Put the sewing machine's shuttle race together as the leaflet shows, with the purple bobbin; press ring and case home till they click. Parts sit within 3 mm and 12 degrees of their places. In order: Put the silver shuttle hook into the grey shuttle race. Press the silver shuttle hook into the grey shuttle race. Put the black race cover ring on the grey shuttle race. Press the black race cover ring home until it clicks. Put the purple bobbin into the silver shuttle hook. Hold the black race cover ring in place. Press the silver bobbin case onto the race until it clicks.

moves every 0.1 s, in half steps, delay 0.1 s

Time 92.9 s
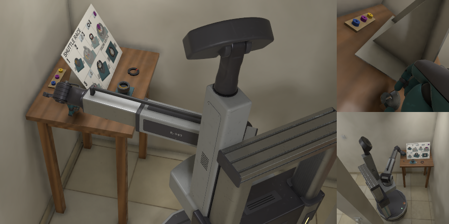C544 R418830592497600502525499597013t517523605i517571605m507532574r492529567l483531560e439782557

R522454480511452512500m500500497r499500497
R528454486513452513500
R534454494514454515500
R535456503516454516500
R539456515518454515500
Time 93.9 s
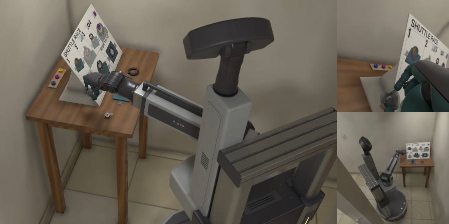C544 R435807599472595517445470578013t517523605i517571605m507532571r492529564l483531557e487771558

R562480586519456487500
R569484578514456484500
R573494565507454479500
R571502553501454477500
R561510546496454475500
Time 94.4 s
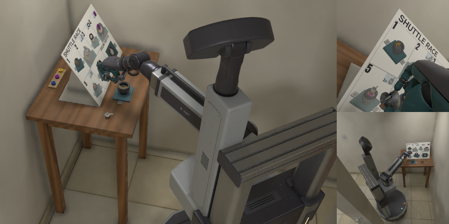C544 R455803620480596517413475542013t517523605i517571605m507532571r492529564l483531557e508766586

R554516541493454477500
R544528538490454480500
R537538535491452482500
R527548532492454485500
R518554527493460489500
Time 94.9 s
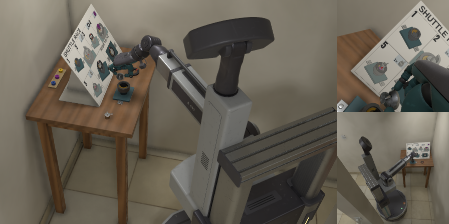C544 R466810628491599507401491506013t517523605i517571605m507532571r492529564l483531557e512766605

R510548520494474494500
R506534513497486497500
R504516506498494499500
Rt501506498i501492496m500500499r500500498l501500499
Rt501503499i501495497l501500500
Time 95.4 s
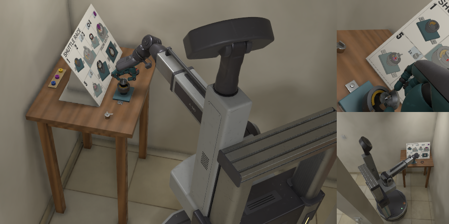C544 R468819632494600502401494489013t517523605i517571605m507532570r492529564l483531557e511773617

R500500500501500498500m500500501r500501499l501500501
Rt500504499i501495498m500500502l501500502
Rm500501503r499501501
hold
R500504500504502501500
